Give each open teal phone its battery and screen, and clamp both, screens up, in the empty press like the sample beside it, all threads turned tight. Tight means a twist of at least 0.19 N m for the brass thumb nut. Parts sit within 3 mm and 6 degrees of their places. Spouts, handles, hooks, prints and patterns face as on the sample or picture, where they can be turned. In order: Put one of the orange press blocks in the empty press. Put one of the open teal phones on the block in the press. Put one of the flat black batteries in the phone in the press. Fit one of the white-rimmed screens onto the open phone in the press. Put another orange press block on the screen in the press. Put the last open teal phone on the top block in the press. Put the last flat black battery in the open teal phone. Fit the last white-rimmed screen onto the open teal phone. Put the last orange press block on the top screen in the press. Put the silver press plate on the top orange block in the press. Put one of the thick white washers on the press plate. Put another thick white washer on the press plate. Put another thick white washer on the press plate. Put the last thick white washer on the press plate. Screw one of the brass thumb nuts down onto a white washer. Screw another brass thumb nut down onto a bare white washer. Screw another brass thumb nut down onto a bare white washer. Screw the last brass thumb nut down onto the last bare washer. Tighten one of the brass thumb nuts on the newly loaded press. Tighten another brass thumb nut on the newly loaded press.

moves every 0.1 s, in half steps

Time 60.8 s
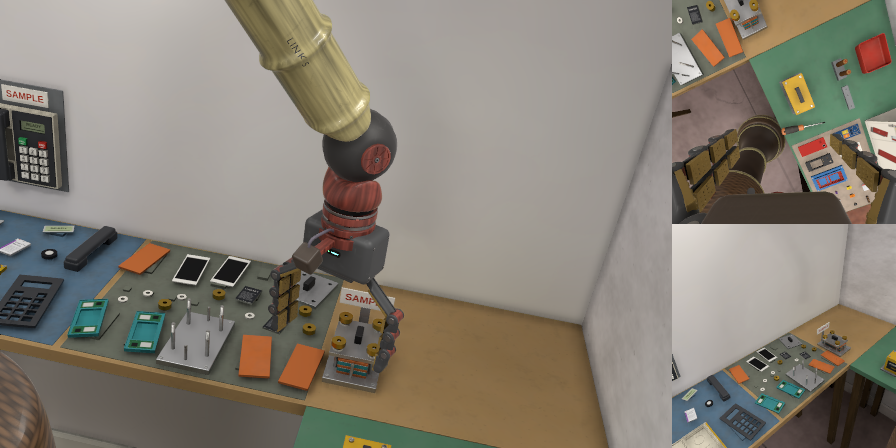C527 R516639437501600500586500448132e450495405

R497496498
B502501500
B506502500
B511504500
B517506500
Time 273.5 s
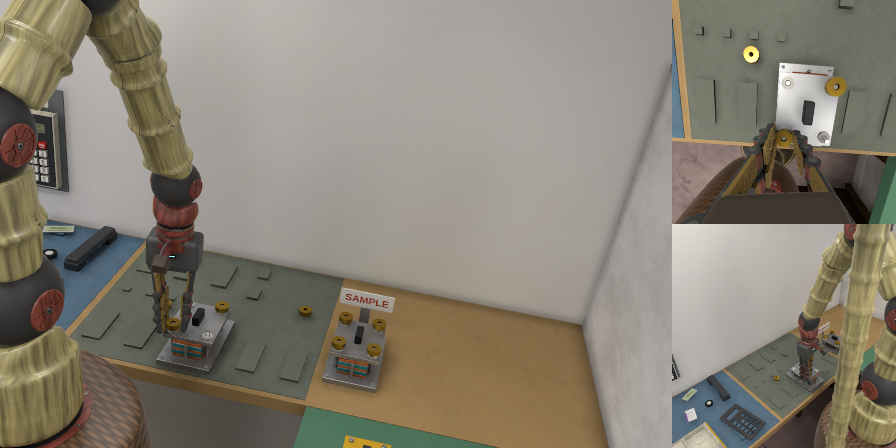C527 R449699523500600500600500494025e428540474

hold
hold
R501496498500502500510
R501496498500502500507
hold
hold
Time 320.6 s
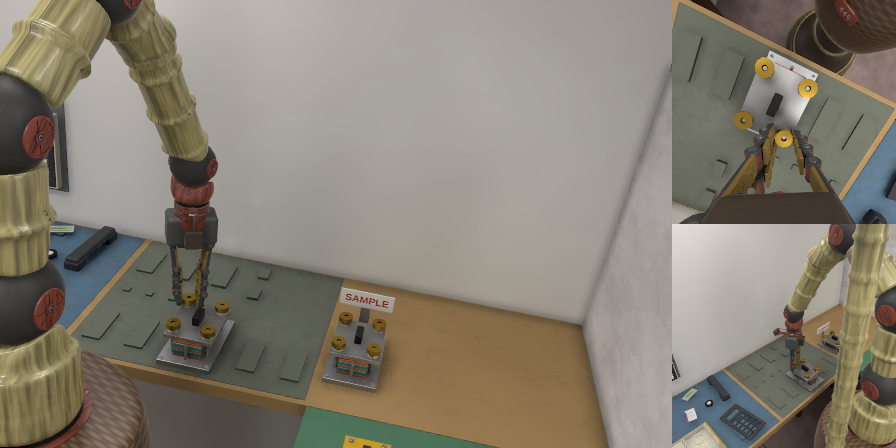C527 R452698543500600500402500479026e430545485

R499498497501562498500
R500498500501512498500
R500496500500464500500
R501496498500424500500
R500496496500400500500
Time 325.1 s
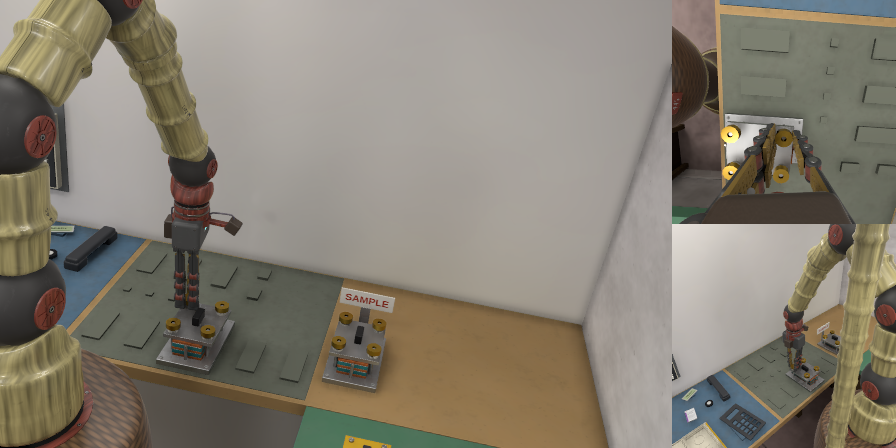C527 R452699543501600500516500599026e430545485

R499496497500614500500
R499496497500616500500
R499496497500616500500
R499496497502614501500
R499496497502614501500
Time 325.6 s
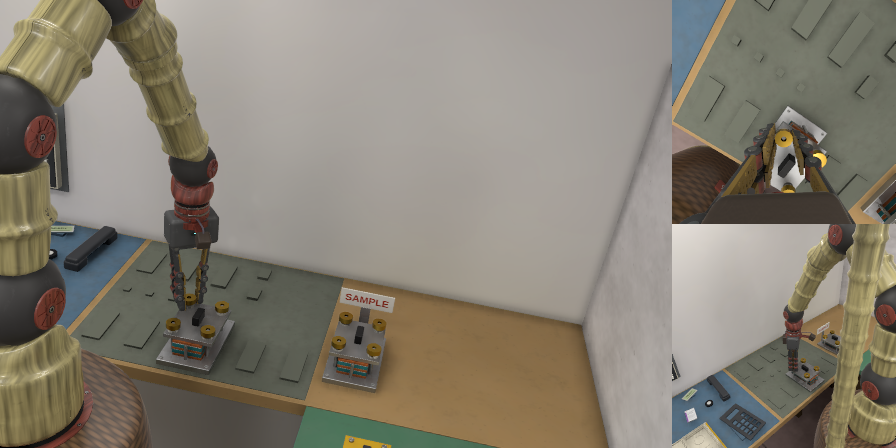C527 R452699543500600500593500537026e430545485

R498496499500616500500
R498496499500614500500
R498496499500614500500
R499496497500614500500
R499496497501614498500
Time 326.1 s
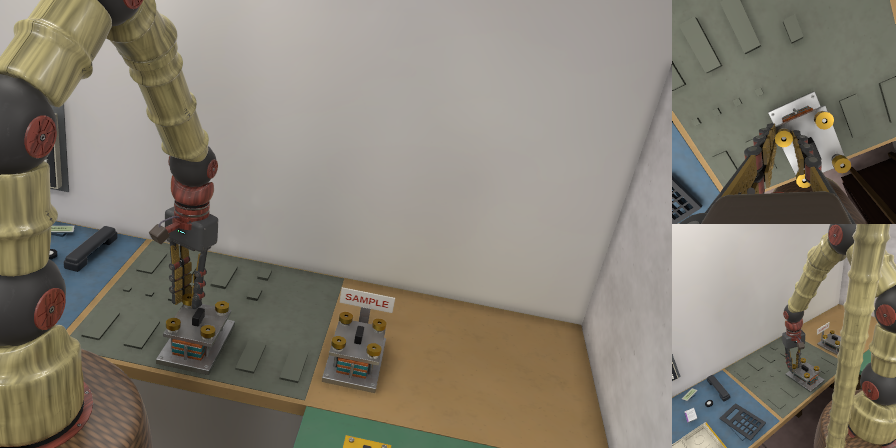C527 R452699543500600500579500439026e430545485

R501496498501614498500
R501496498500614500500
R501496498502614501500
R501496498502614501500
R501496498500614500500
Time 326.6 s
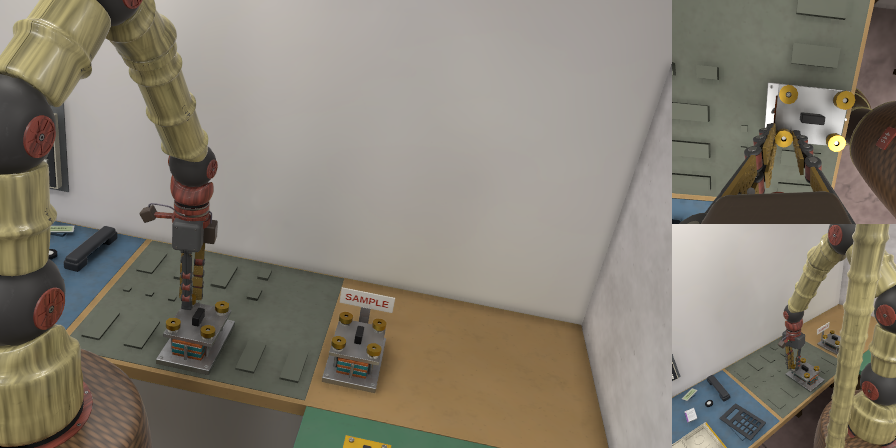C527 R452699543500600500487500401026e430545485

R501496498501614498500
R501496498501612498500
R501496498500612500500
R501496498500614500500
R501496498501610498510
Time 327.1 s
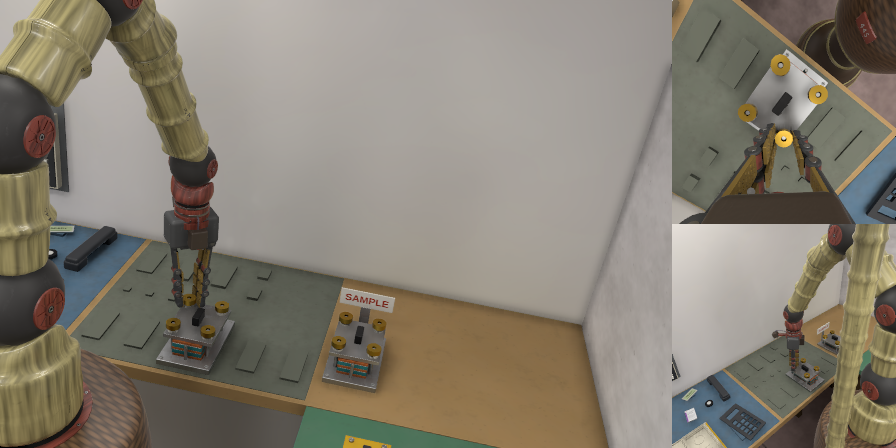C527 R452699543500600500408500460026e430545485

R499496497501590498506
R499496497500562500500
R501496498500512500500
R501498498500464500500
R499498497500424500500
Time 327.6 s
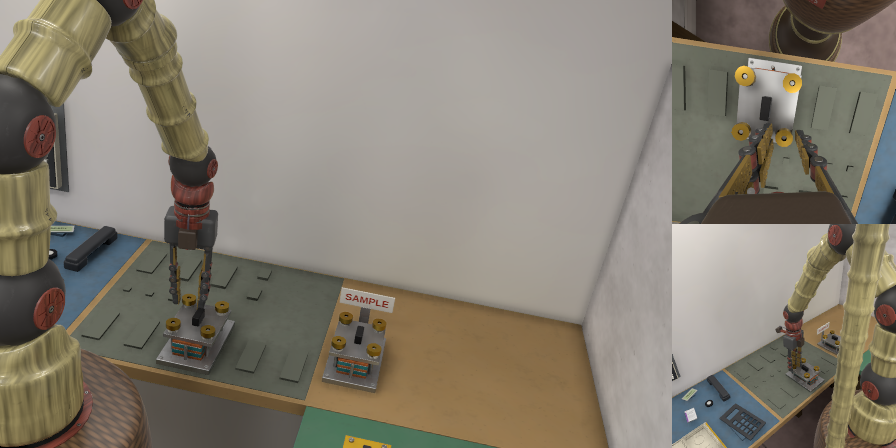C527 R452699544500600500400500493034e430545485

R499496497500400500500
R500496496502390501500
R502496497502386501500
R502498497500386500500
R501498498500386500500
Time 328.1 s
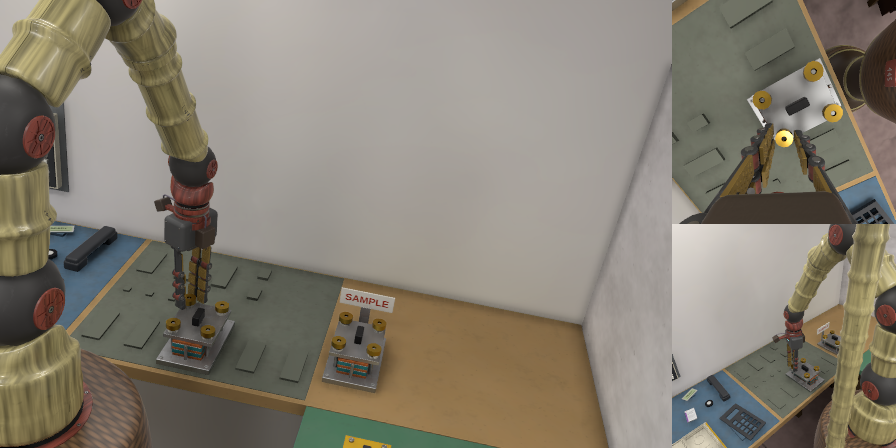C527 R452699543501600501450501413032e430545485

R499498497500388500500
R499496497500388500500
R499496497500386500500
R502496497500386500500
R502498497500388500500
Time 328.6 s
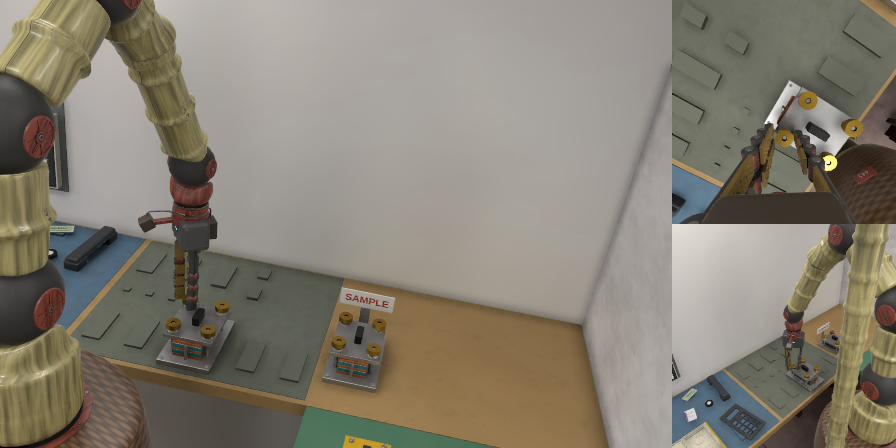C527 R452699543501600501549500413032e430545485

R501498498500388500500
R499498497500386500500
R499496497500386500500
R501496498500386500500
R501496498500388500500
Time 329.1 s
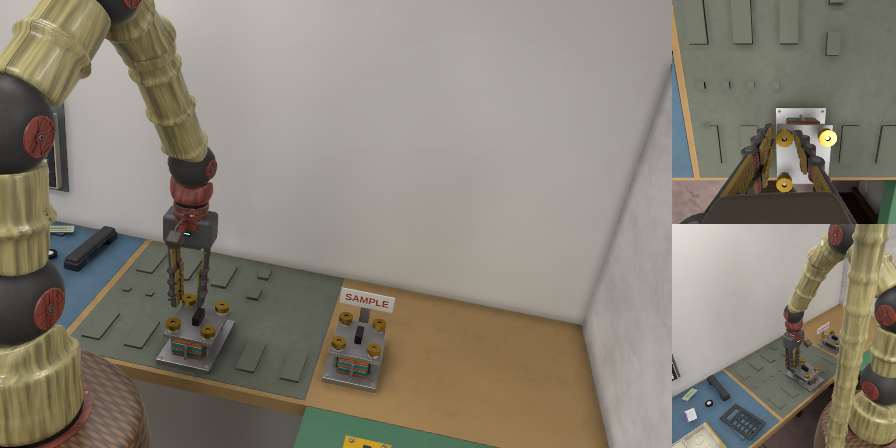C527 R452699543500600501600500498032e430545485

R501498498500388500500
R499498497500386500500
R499496497500386500500
R499496497500386500500
R499496497500388500500
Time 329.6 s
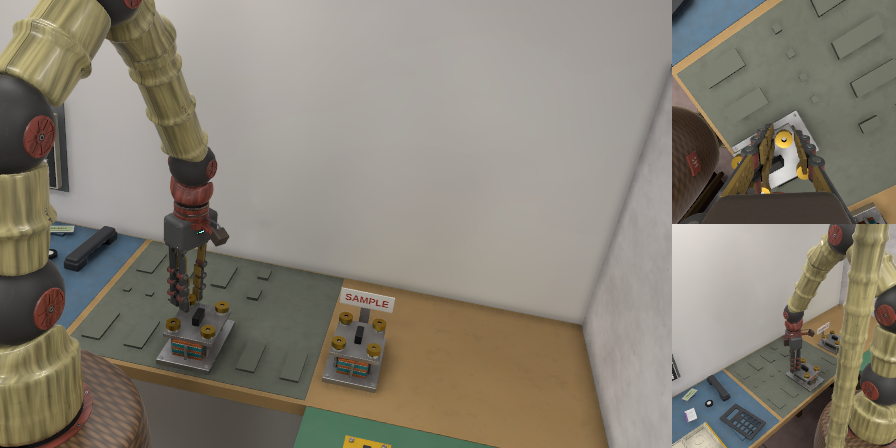C527 R452699543500600500553499585032e430545485

R499498497500388500500
R499498497500386500500
R502496497500386500500
R502496497500388500500
R504496498500392500486
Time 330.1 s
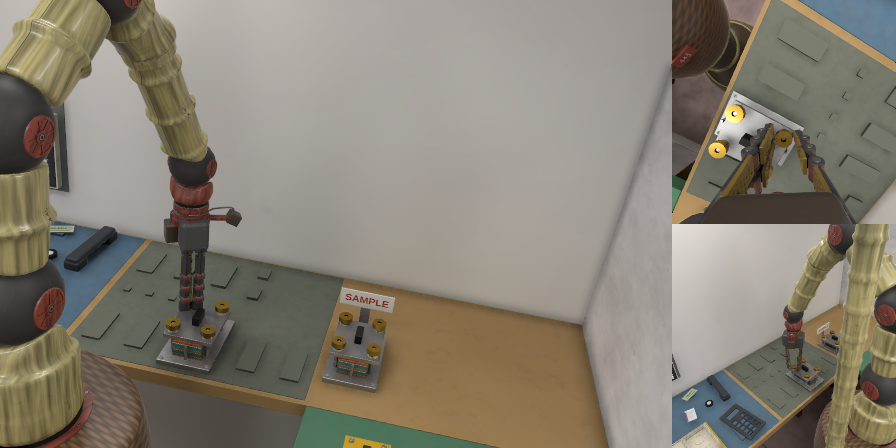C527 R452699543501600500455500589032e430545485

R501498498500410500500
R501498498500434500500
R499496497500464500500
hold
R500496496502498501500
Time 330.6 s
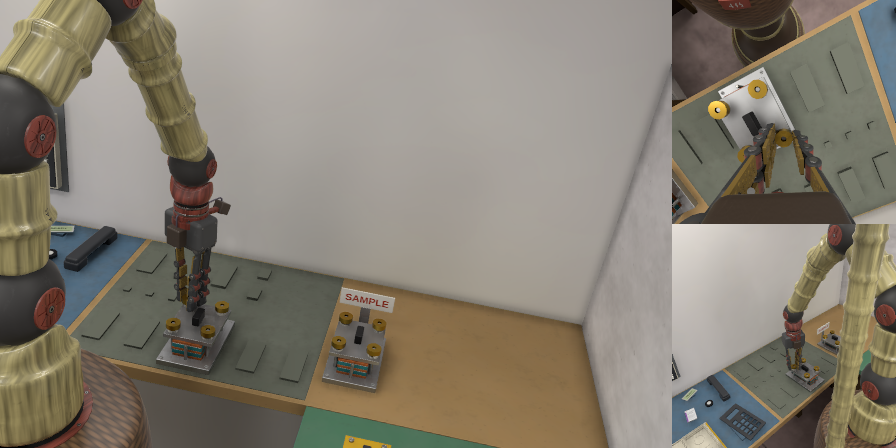C527 R452699543501600500417501556026e430545485

hold
R500496496500500500490
hold
hold
R499496497500524500500
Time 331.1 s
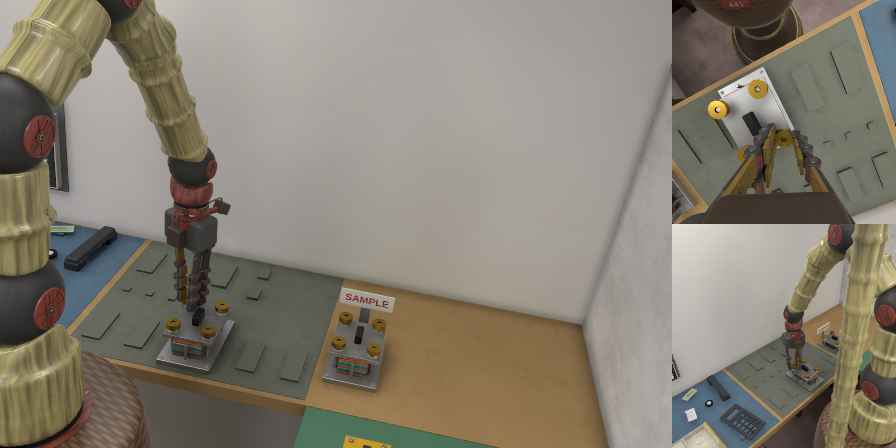C527 R452699543501600501418500557025e430545485

R499496497500550500500
R499496497500580500500
R499496497500600500500
R499496497500610500500
R499496497500614500500
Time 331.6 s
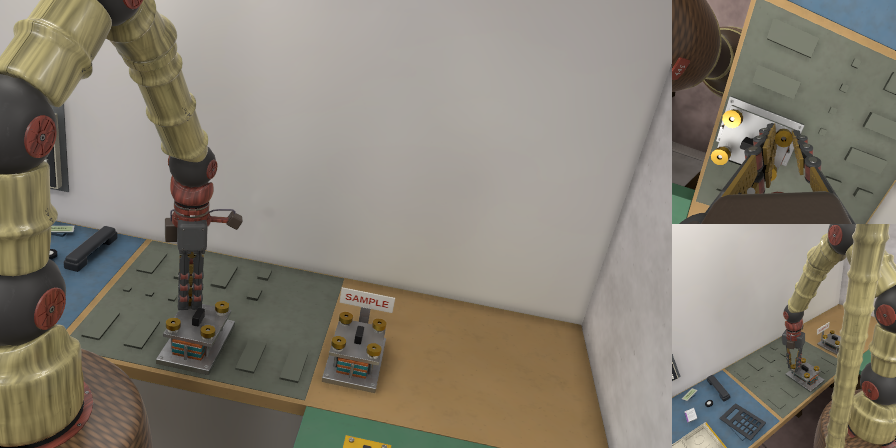C527 R452699543501600500485500599025e430545485

R499496497500614500500
R499496497500614500500
R499496497500614500500
R499496497500614500500
R499496497500614500500
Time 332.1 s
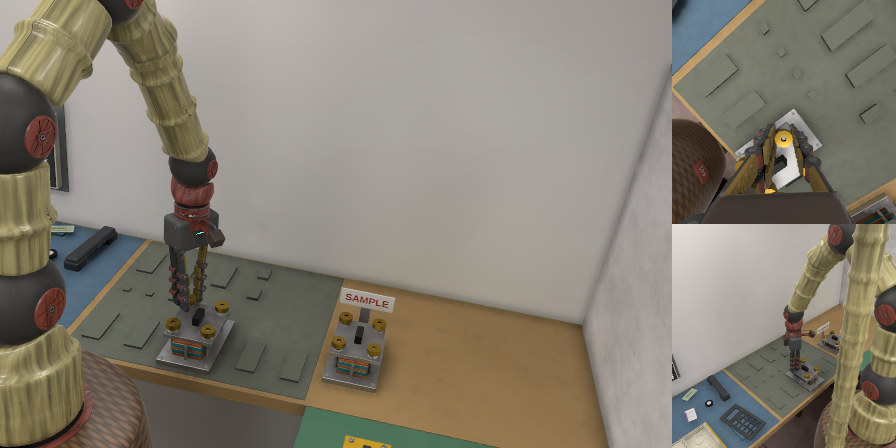C527 R452699543500600500578500563025e430545485

R499496497500614500500
R499496497500614500500
R499496497501614498500
R499496497501614498500
R499496497500614500500
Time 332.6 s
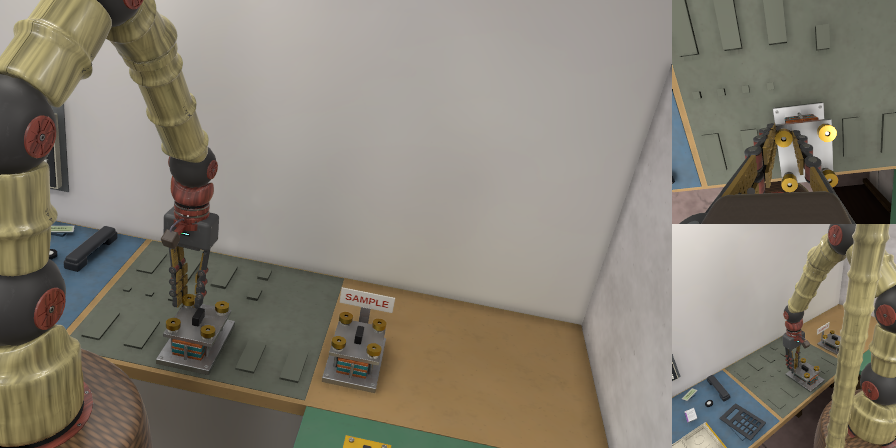C527 R452699543500600500594500466025e430545485

R499496497500614500500
R498496499500614500500
R498496499500614500500
R501496498501614498500
R501496498501614498500
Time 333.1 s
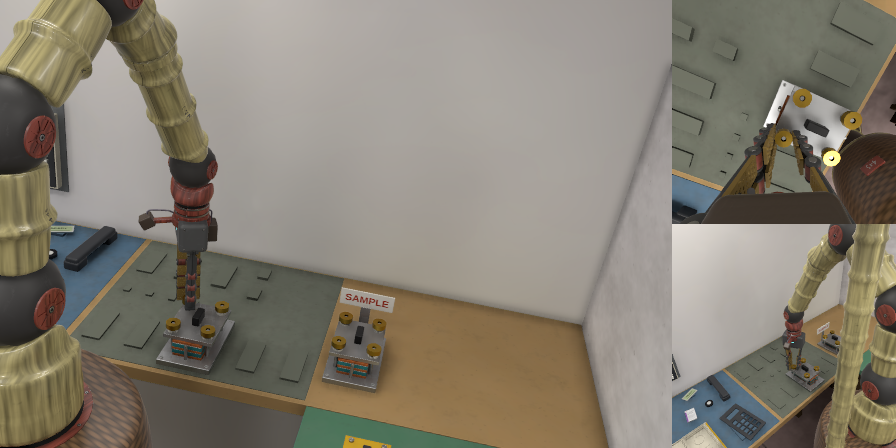C527 R452699543501600500518500402025e430545485

R501496498500612500500
R501496498500612500500
R501496498500614500500
R501496498500614500500
R501496498500614500500
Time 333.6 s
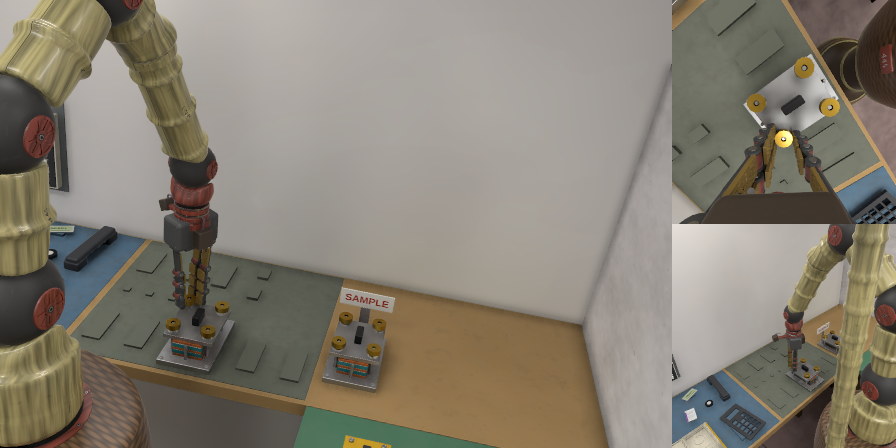C527 R452699543500600500425500434025e430545485

R501496498500614500500
R501496498500610500500
R501496498500590500500
R501496498500566500500
R501496498500536500500
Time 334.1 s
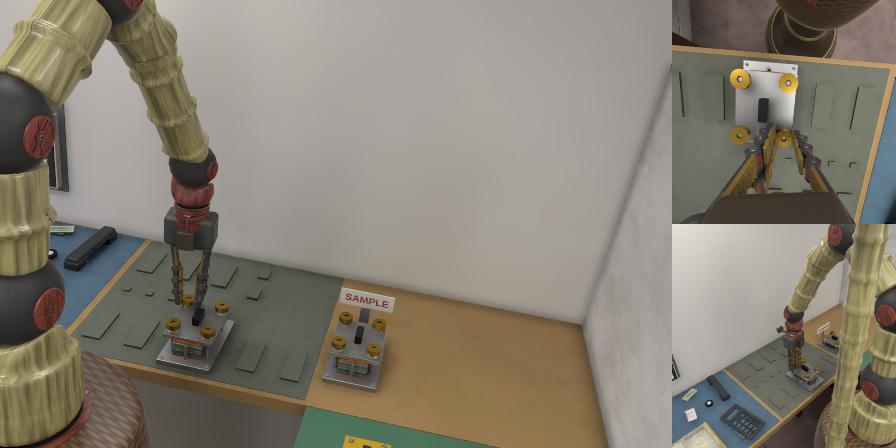C527 R452699543500600500400500508025e430545485

hold
hold
R501496498500498500510
R501496498500498500506
R501496498500498500500
R501496498500494500500
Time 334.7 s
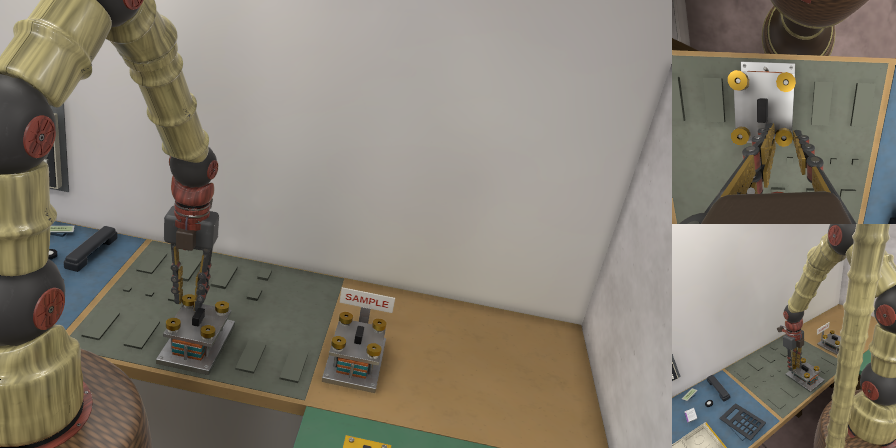C527 R452699544500600500400500509032e430545485

R499498497500478500500
R499498497500456500500
R499498497500428500500
R500496496500406500500
R500496496500394500500
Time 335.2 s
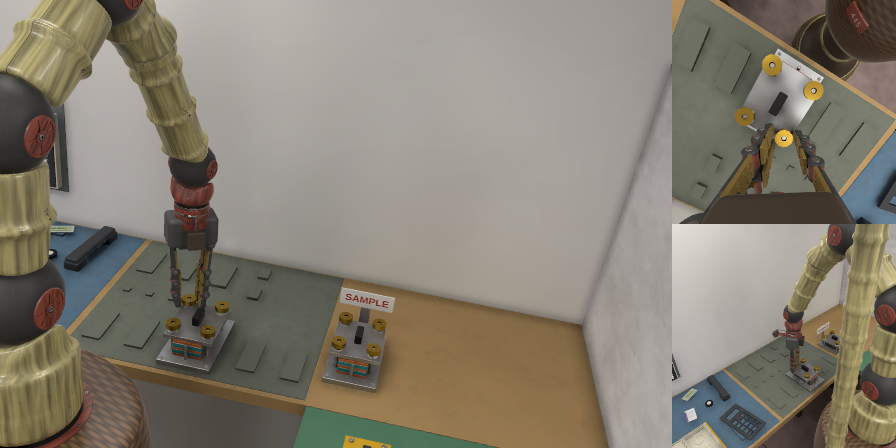C527 R452699543500600500412500452031e430545485

R500496496500392500500
R502498497500392500500
R501498498500390500500
R501498498500390500500
R499496497500392500500
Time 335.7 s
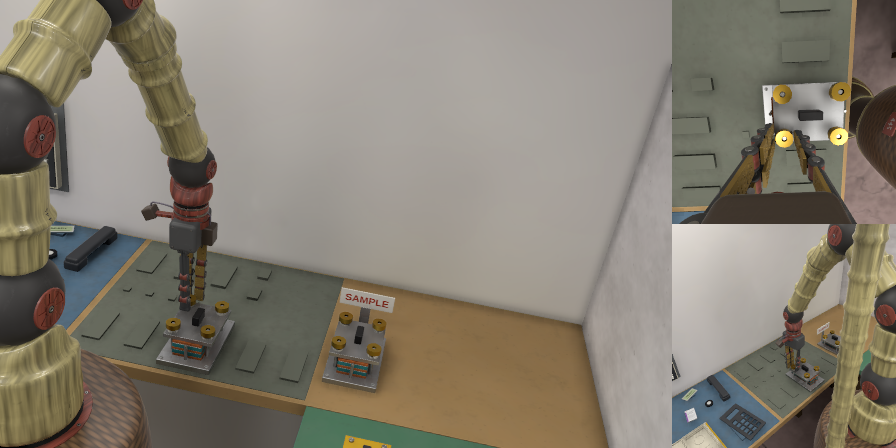C527 R452699543501600500493500400031e430545485

R500496496499392502500
R501496498499392502500
R501498498500392500500
R501498498502392501500
R500496496500390500500
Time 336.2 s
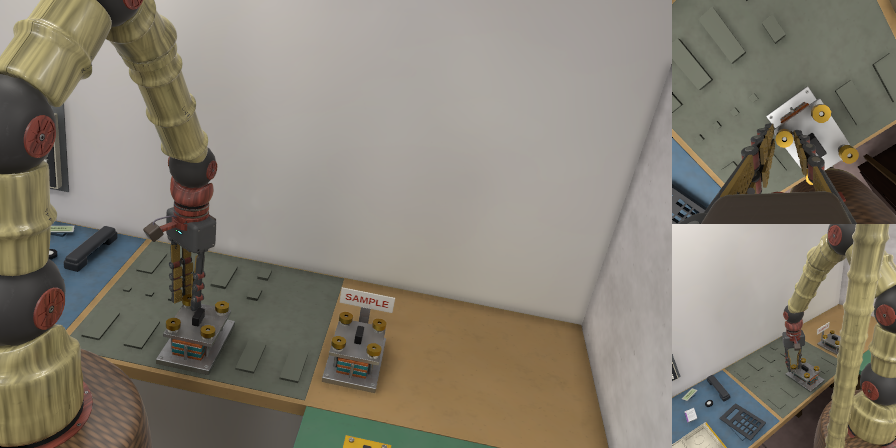C527 R452699543500600500579500439031e430545485

R502496497500390500500
R499496497500392500500
R499498497500396500487
R501498498500414500500
R501498498500436500500
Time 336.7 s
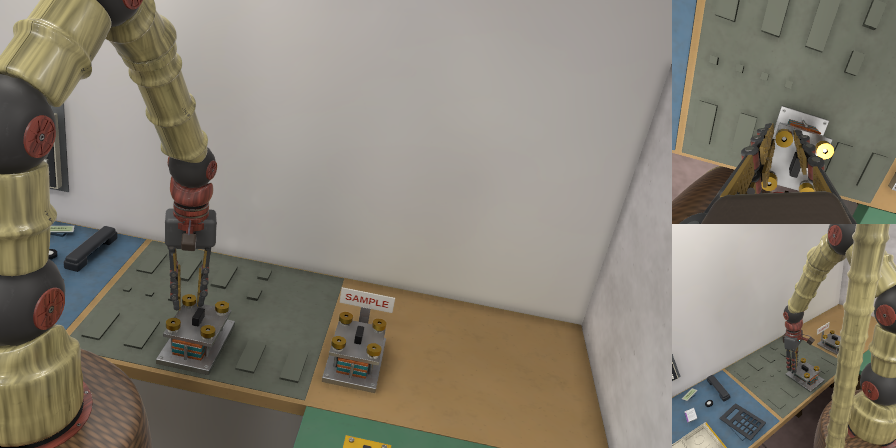C527 R452699543501600500597499523030e430545485

R501496498500466500500
R499496497500488500500
hold
hold
hold
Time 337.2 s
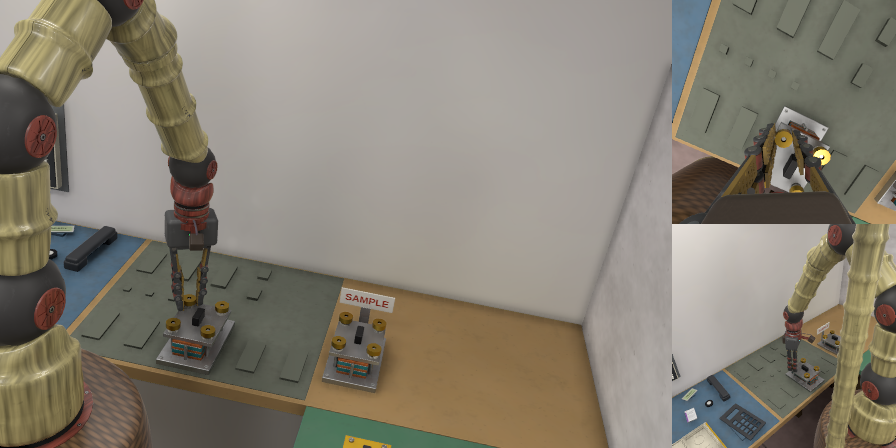C527 R452699543501600500594499533025e430545485

R499496497500500500490
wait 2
R499496497500524500500
R499496497500548500500
R499496497500576500500
R499496497500598500500
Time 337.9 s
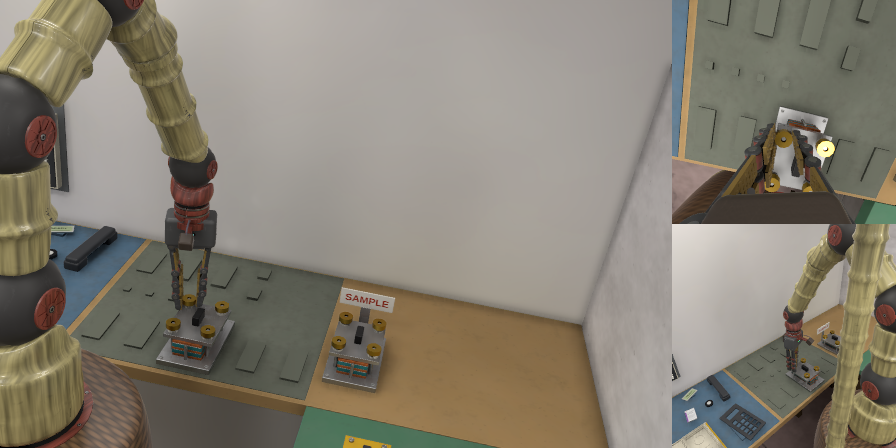C527 R452699543501600500600499503025e430545485

R499496497502610501500
R499496497500610500500
R499496497500610500500
R499496497500606500500
R499496497500582500500
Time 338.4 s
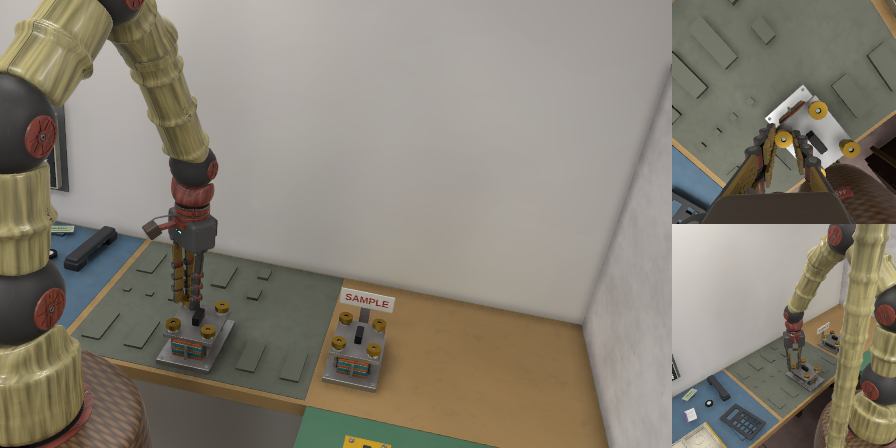C527 R452699543500600500559500419025e430545485

R499496497501556498500
R498496499501542498500
R499496497500500500500
hold
hold
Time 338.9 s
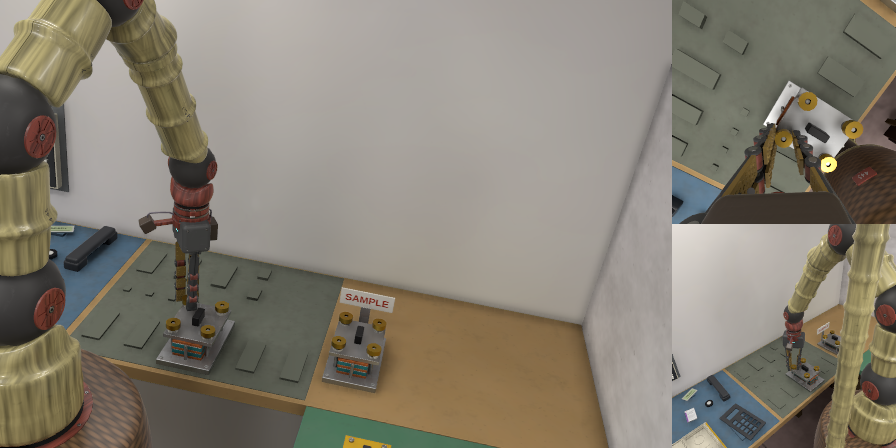C527 R452699543501600500541500409025e430545485

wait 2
R501496498500502500500
R501496498500518500500
R501496498500536500500
R501496498500544500500
R501496498500546500500
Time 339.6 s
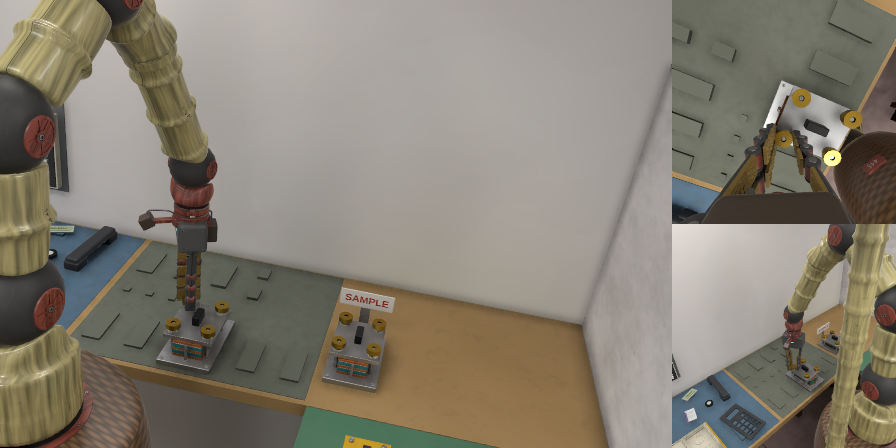C527 R452699543501600500522500402025e430545485

R501496498500546500500
R501496498500544500500
R502496497500528500500
hold
R502496497501504498500
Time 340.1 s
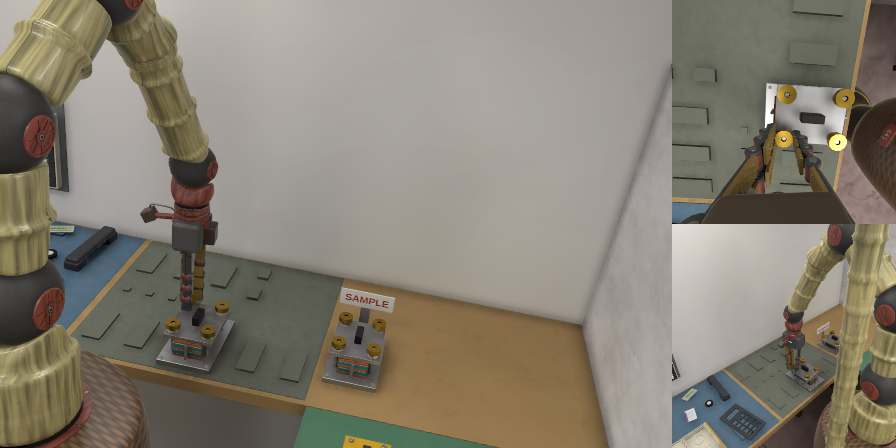C527 R452699543500600500494500400025e430545485

hold
hold
R502496497500518500500
R502496497500536500500
R502496497500544500500
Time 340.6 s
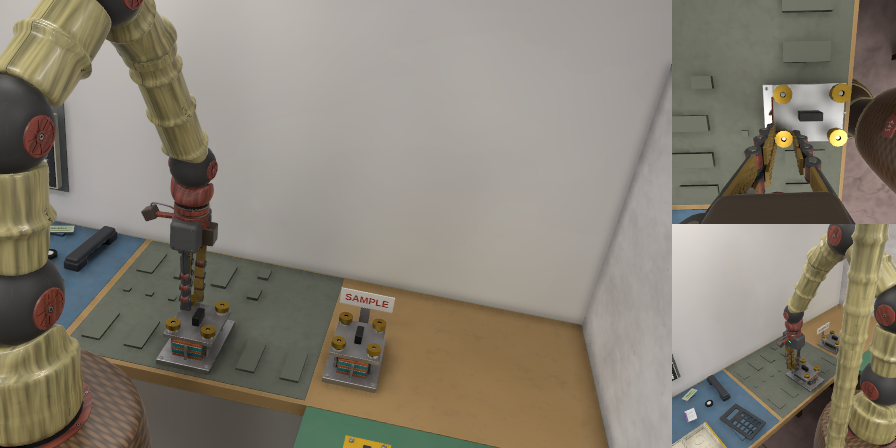C527 R452699543500600500482500402025e430545485

R502496497500544500500
R502496497500536500500
R502496497501526498500
R504496498501518498500
R504498498500516500500
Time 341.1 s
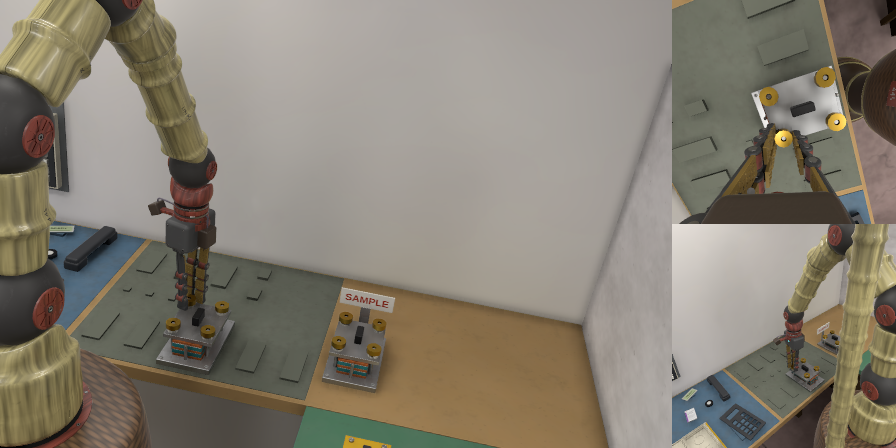C527 R452699543500600501456501410025e430545485

R502498497500516500500
R502496497500514500500
hold
R501496498500504500500
hold
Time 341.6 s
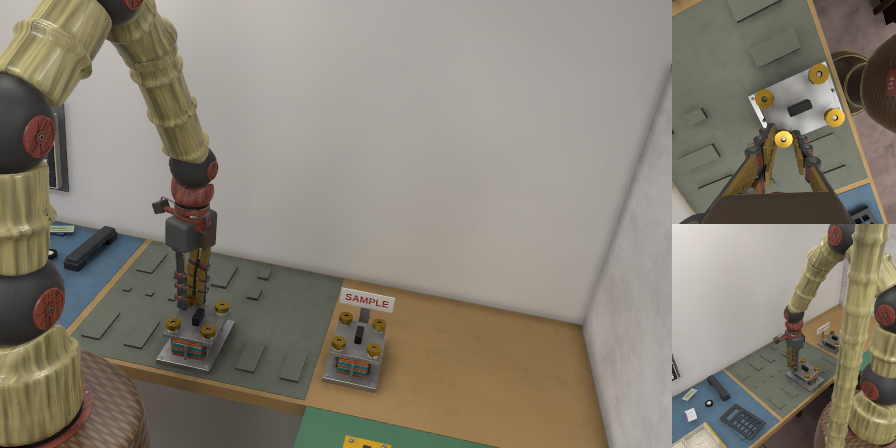C527 R452699543500600500448500415025e430545485

hold
R501496498501502498510
R501496498501502498507
hold
R502496497500500500500
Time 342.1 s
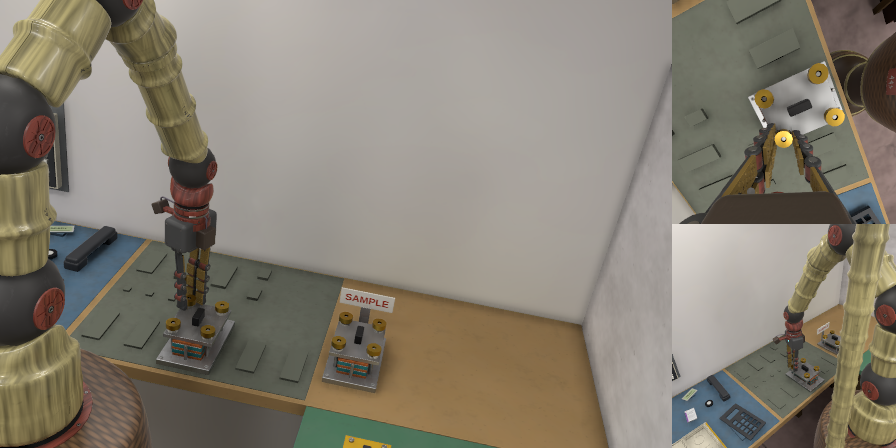C527 R452699543501600500447501415027e430545485

R502498497
hold
R499496497
R499488497
R502478497500500500503
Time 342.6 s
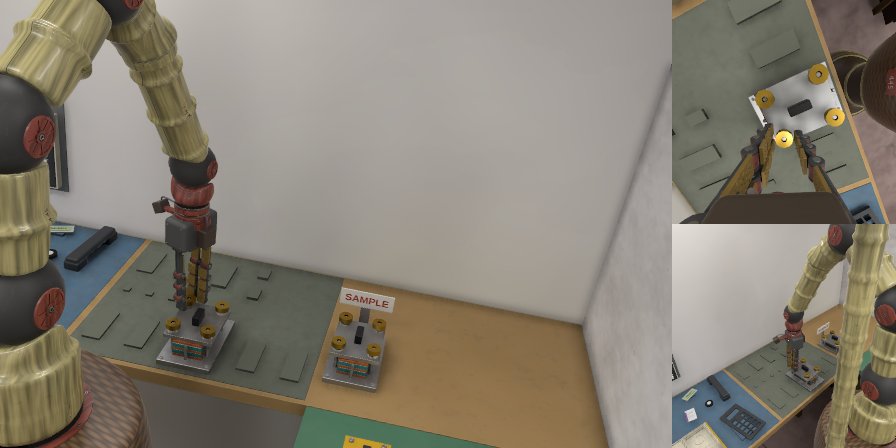C527 R452699543501600500447501415032e430545485

R508466495500504500500
R518456494500508500500
R536460491500514500500
R551472489500520500500
R559492487499522502500
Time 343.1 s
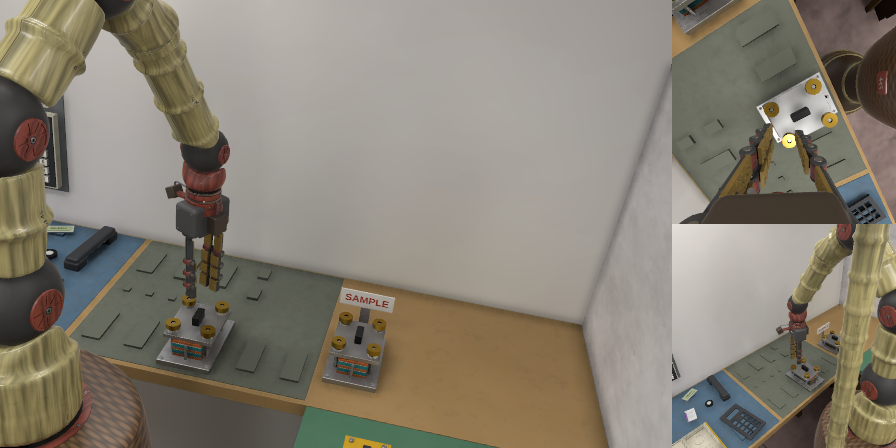C527 R459690542501600500439501420035e431542479

R558506489500522500500
R543514491500518500500
R524516491500510500500
R510510495501504498500
hold
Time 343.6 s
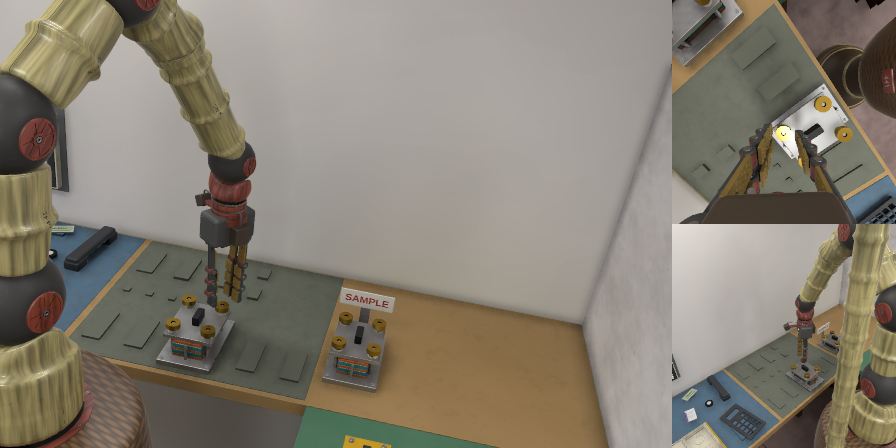C527 R469694540500600500430500429035e436544481

hold
hold
hold
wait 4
R499498497
R501502498
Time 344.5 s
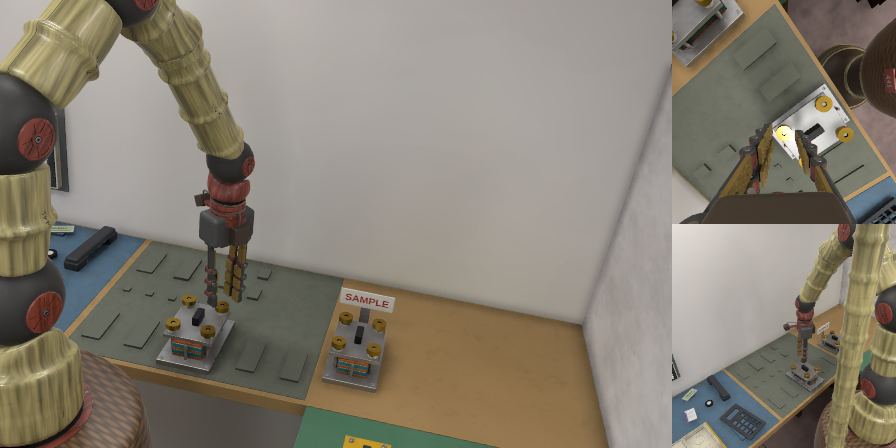C527 R469694540500600501430501429035e436544481

R501508498
R501512498498500499500
R499514497
R499514497500500500500
R500512496
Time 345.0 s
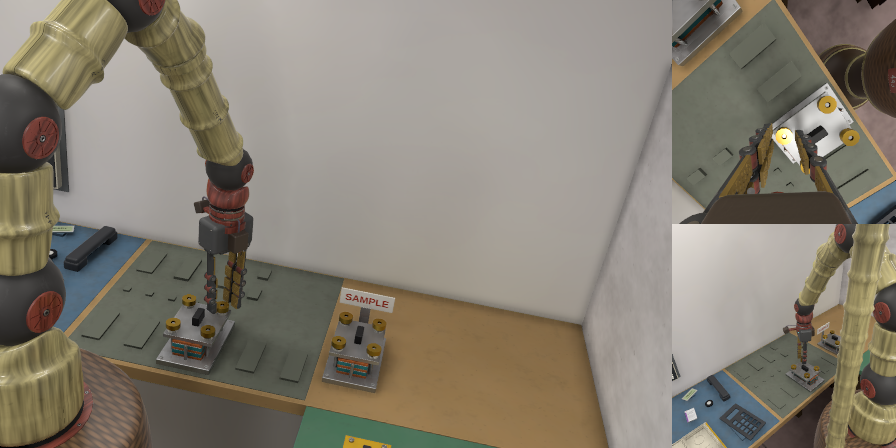C527 R469698541501600500430500429035e437546484

R502506497
hold
hold
R499496497500500500483
R499498497
hold
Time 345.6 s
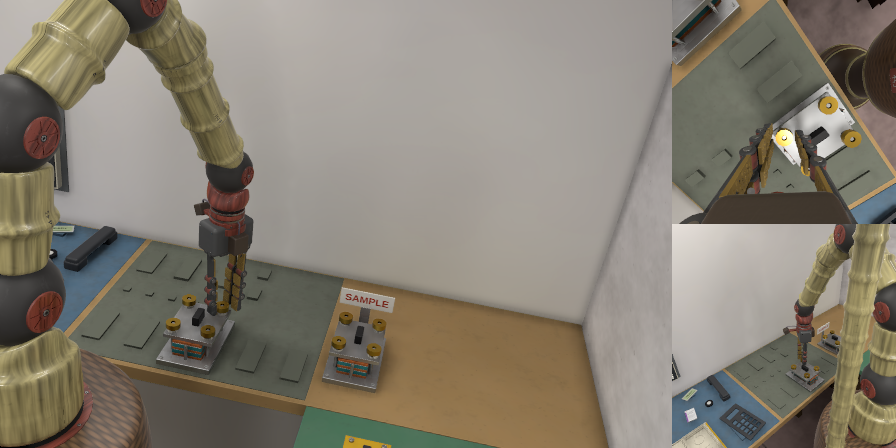C527 R469698540501600500430500429032e438546484

hold
hold
hold
hold
hold
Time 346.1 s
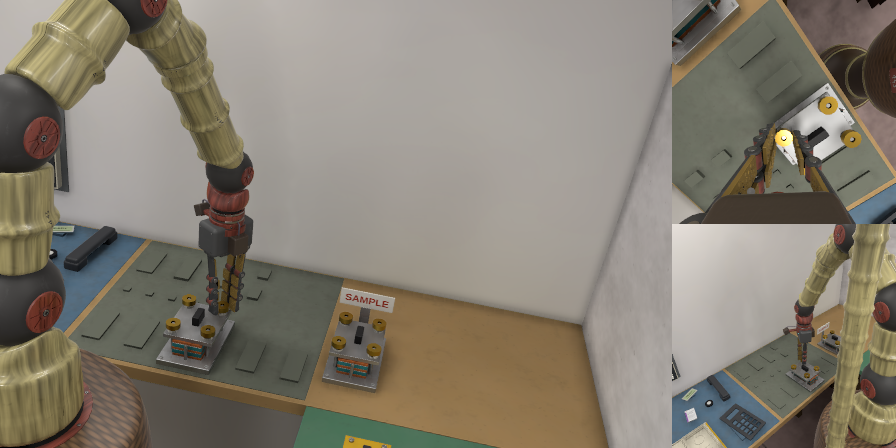C527 R469699540500600500429500429026e438546485

R502496497502500501490
hold
R502496497500500500500
hold
hold
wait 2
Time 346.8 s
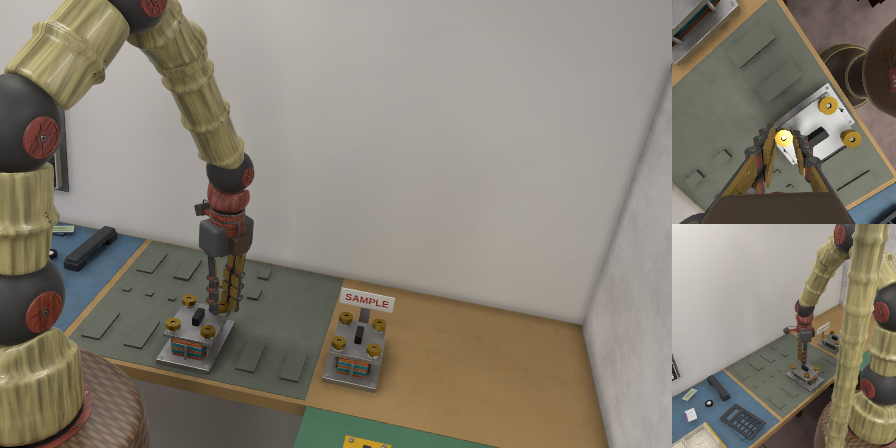C527 R469699540500600500429500429025e438546484

R501496498500520500500
R501496498500538500500
R501496498500532500500
hold
hold
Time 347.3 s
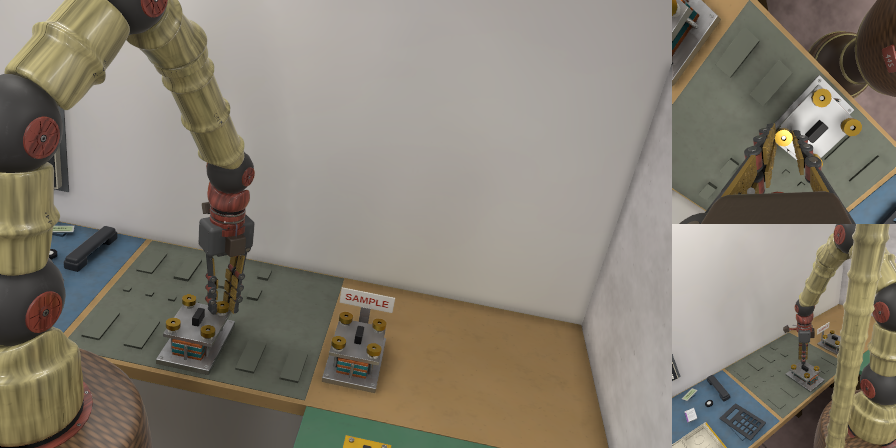C527 R469699540500600500418500443025e438546484

R502496497501520498500
R502496497501538498500
R501496498500546500500
R501496498500546500500
R501498498500546500500
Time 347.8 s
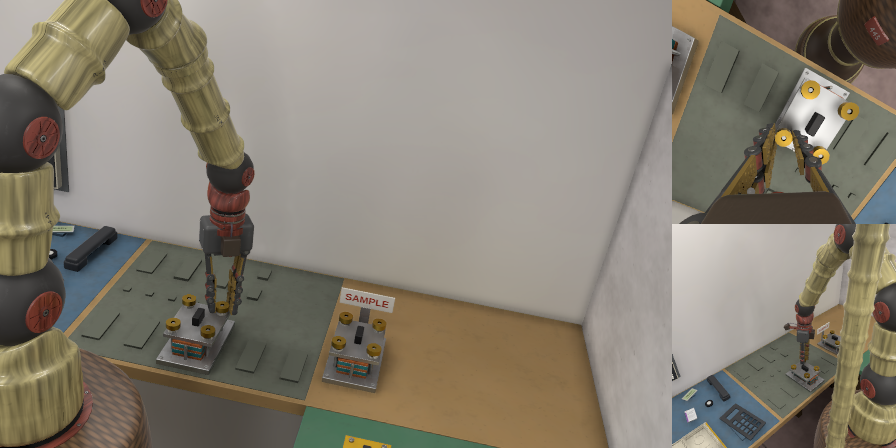C527 R469698540500600500405500469026e438546484

R501498498500542500500
R502498497500528500500
hold
hold
R502496497500502500510
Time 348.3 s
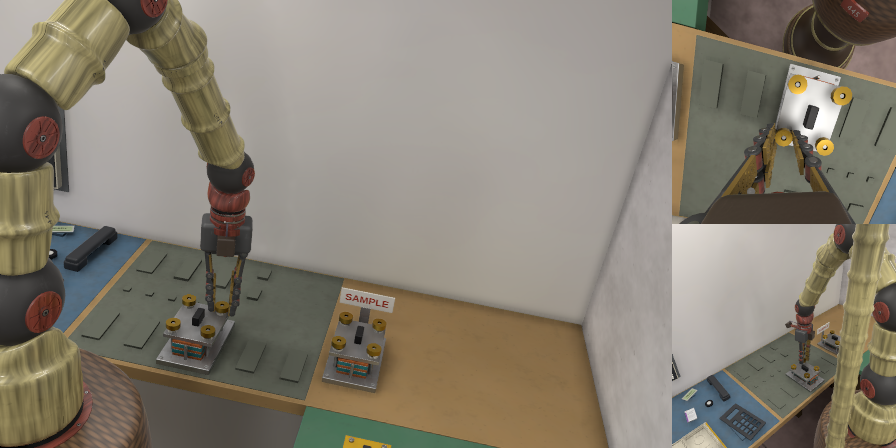C527 R469699541500600500401500488025e438546484

R502496497500500500506
hold
hold
hold
hold
